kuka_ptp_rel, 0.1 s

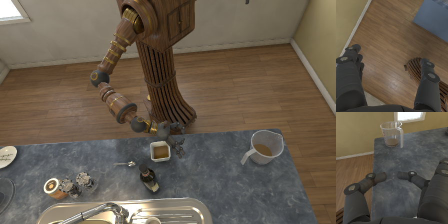R joints -8 61 88 128 -39 13, 584 -456 141, 74 56 -37, 60 -80 -1, 20, tips 0 -20 129, 23 100 131, 0 18 130, -23 100 132. L joints 35 91 133 -81 93 -65, 419 371 438, 43 -6 -90, -30 -95 -9, 126, tips 0 76 145, 23 -74 147, 0 -74 147, -23 -74 147. Torso joints 890. Camera 932 -810 1022, -47 37 -80, 72 69 -10

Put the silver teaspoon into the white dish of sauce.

R: PTP_REL {A1 -0.64, A2 2.71, A3 -1.57, A4 1.24, A5 -4.02, A6 -0.03}
R: GRIP(20.0)
L: PTP_REL {A1 -0.47, A2 1.00, A3 0.04, A4 0.39, A5 -1.04, A6 -0.13}
